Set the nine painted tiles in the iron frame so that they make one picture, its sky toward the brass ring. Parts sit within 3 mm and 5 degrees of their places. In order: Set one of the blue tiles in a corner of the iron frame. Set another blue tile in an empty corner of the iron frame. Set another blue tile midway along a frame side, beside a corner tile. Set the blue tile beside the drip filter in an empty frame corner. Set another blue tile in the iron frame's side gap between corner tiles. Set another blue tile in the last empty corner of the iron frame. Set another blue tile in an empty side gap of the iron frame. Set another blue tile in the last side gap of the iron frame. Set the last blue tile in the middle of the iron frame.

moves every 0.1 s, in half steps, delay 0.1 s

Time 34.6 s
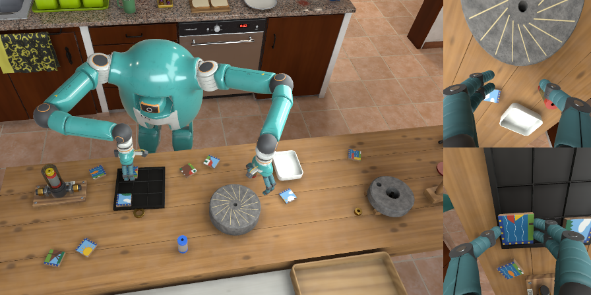C550 R421823487500600500508500400051t500465645i512534647m488534646e348764504 L557807466499600500436499577076t500547645i512454647m488454647e571745539

L605530508502518499500
L600540506502516499500
L578550505499512498500
L555554504499510498500
L530548504
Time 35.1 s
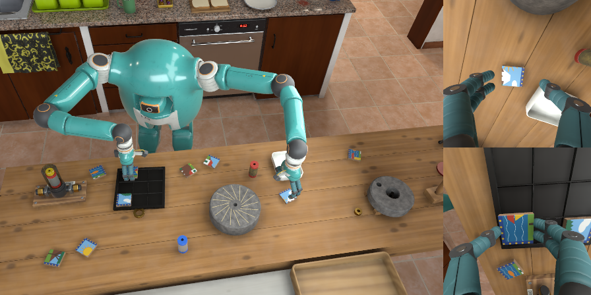C550 R421824487500600500508500400051t500465645i512534647m488534646e348764504 L582817467500600500447500585076t500547645i512454647m488454647e572749540

L512538500500504500500
L502526499
L500516500
hold
L498504501
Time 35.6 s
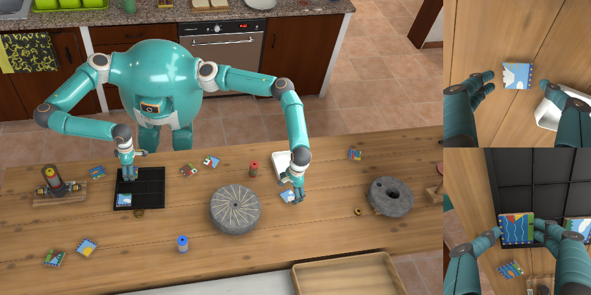C550 R421824487500600500508500400051t500465645i512534647m488534646e348764504 L584824467500600500450500587076t500547645i512454647m488454647e572751539

hold
hold
hold
R491502500
R481506499
R478506498
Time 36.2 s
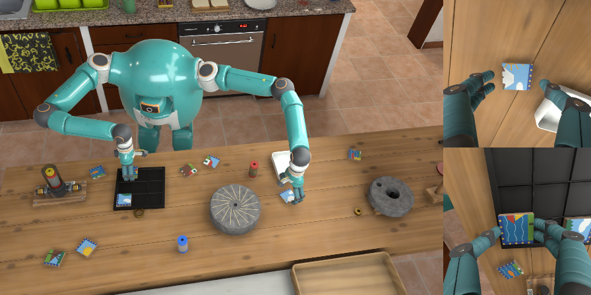C550 R419824487500600500508500400051t500465645i512534647m488534646e346764505 L584825467500600500450500586076t500547645i512454647m488454647e572751539

R478506498
R483506498
R490504499
R496506500
R498508501
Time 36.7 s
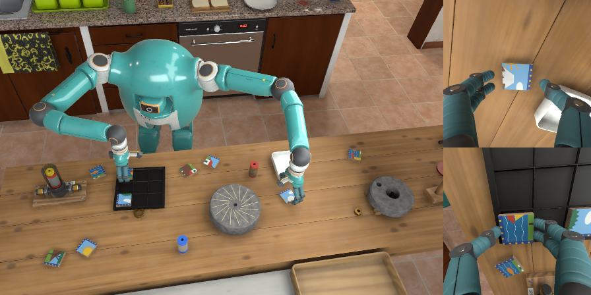C550 R415825486500600500508500400051t500465645i512534647m488534646e343765506 L584825467500600500450500586076t500547645i512454647m488454647e572751539

R500508500
R502508499
hold
R500502500
hold
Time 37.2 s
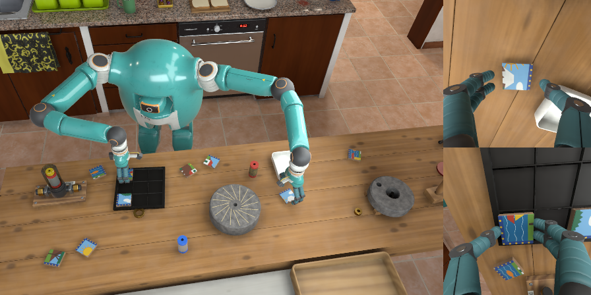C550 R415827486500600500508500400051t500465645i512534647m488534646e343766506 L584825467500600500450500586076t500547645i512454647m488454647e572751539

hold
R500504500t500504499i500496499m500496499 L500508500t500495500i500505500m500505500e497496499
R500506500t500499500i500499500m500499500 L498516501499502498500e498496497
Rt500499500i500502500m500502500 L497520499t500495500m500505500
R499502503t500497500i500503500m500503500 L500520500t500495500i500505500m500505500
R499486503t500496501i500504500m500504500 L502514499t500495500i500505500m500505500
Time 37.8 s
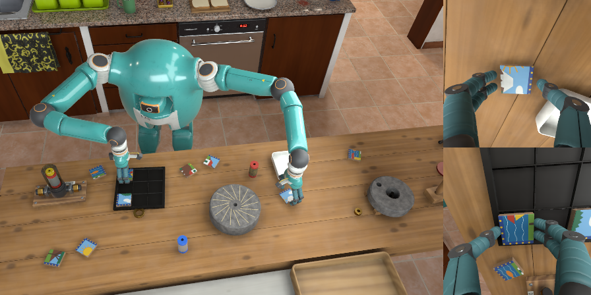C550 R415827486500600501508501400054t500465645i512535647m488536647e343766506 L584828468500600500450500587066t500542645i512459647m488459647e572750538

R494468501497498499500t500491500i500507500m500507500 Lt500495500i500505500m500505500
R463456504499484498500t500491500i500509500m500509500e464466522 L500502500t500495500i500505500m500505500
R428458510500470500500t500493500 Lt500495500i500505500m500505500
R403474515500458500500 Lt500495500i500505500m500505500
R395494517500452500500 Lt500499500i500501500m500501500
